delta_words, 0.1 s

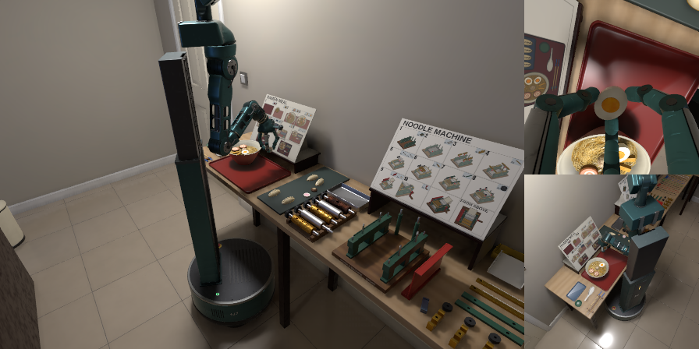R 4 689 1471, 7 99 -11, -91 2 -41, 38, tips 0 -26 153, 24 14 152, -24 14 152. Base. Camera 836, -2 50 87, 100 5 0

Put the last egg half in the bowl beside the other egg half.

R left 34 down 1 away 43 ccw 14 close 15t500504499i495498498m503498499 B500500500
